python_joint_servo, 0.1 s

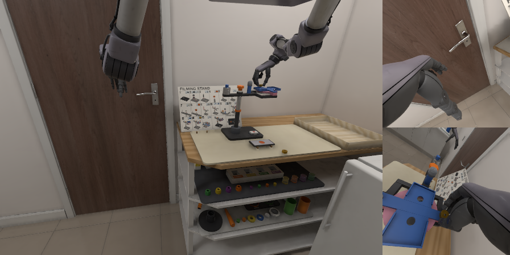R joints 41 23 57 54 -96 -82, 579 -378 303, 0 0 -100, 26 97 0, 19, tips 15 28 125, 22 62 126, 5 62 126, -11 40 65, -27 37 59. L joints 21 21 79 22 -64 -4, 592 425 272, 0 0 -100, -100 0 0, 96, tips 15 12 123, 26 -105 124, 5 -106 125, -16 -106 122, -40 -102 103. Torso joints 788. Base. Camera -417 247 471, 91 -18 -38, -19 -98 1
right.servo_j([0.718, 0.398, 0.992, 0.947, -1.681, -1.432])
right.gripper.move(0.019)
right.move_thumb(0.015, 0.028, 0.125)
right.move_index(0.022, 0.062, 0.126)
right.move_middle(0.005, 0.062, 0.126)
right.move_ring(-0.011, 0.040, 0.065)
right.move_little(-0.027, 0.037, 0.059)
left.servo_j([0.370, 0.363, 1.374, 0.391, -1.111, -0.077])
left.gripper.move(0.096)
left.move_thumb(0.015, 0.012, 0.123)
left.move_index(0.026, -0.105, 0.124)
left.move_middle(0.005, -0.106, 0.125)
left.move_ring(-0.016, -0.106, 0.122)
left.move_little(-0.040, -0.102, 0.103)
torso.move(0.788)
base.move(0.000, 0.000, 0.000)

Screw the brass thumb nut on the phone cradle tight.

right.servo_j([0.703, 0.401, 1.016, 0.952, -1.669, -1.401])
right.gripper.move(0.003)
right.move_thumb(0.016, 0.039, 0.122)
right.move_index(0.022, 0.057, 0.124)
right.move_middle(0.005, 0.057, 0.124)
right.move_ring(-0.011, 0.040, 0.063)
right.move_little(-0.027, 0.037, 0.056)
